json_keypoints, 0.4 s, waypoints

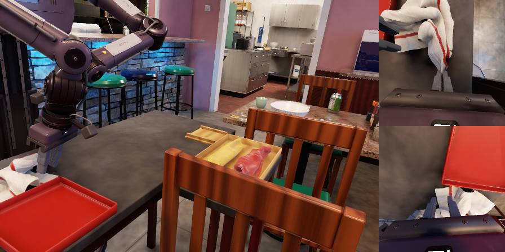R 381 -170 43, -29 -9 -95, 28 -96 0, 28. L 272 -102 15, 0 -42 -91, -100 -1 0, 2. Base. Camera 964 -519 379, -46 82 -33, 85 51 8
{"right": {"points": [416.6, -159.4, 156.9, 374.7, -147.1, 42.6, 387.9, -192.9, 42.8]}, "left": {"points": [271.0, -51.0, 123.8, 260.4, -102.0, 15.1, 282.7, -101.8, 15.1]}, "base": [0.0, 0.0, 0.000]}

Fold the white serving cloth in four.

{"right": {"points": [416.1, -160.6, 139.5, 374.2, -148.4, 25.2, 387.4, -194.1, 25.4]}, "left": {"points": [270.2, -51.4, 121.4, 260.3, -102.1, 12.6, 280.3, -102.0, 12.6]}}
